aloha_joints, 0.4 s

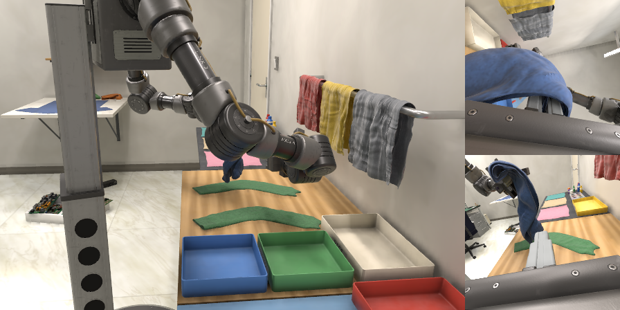R joints 16 36 -24 70 -72 37 -2, 437 -203 207, 12 99 -9, 99 -12 0, 0. L joints 11 27 -47 107 -27 14 91, 385 -33 306, 19 -98 8, -42 -1 91, 4. Torso joints 944. Base. Camera -136 -1211 537, 38 88 -28, 92 -39 1
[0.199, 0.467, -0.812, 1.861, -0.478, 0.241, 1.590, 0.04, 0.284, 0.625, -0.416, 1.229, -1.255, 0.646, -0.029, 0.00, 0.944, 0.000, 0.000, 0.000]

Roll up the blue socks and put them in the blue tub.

[0.235, 0.488, -0.853, 1.851, -0.463, 0.275, 1.307, 0.03, 0.284, 0.625, -0.417, 1.228, -1.255, 0.646, -0.029, 0.00, 0.944, 0.000, 0.000, 0.000]
